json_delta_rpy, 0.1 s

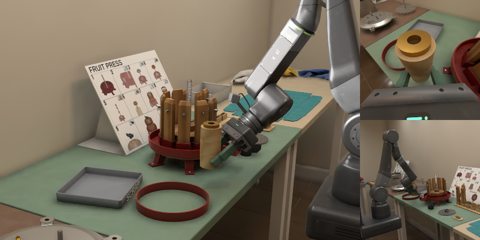R 425 138 80, 56 55 -62, 70 -71 0, 50. Base. Camera -51 1274 542, 43 -86 -28, -89 -45 2

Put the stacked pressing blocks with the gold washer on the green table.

{"arm": {"position": {"x": -1.0, "y": 0.8, "z": -9.8}, "rotation": {"roll": -0.1, "pitch": 0.1, "yaw": -0.3}, "grip": 0.36}}
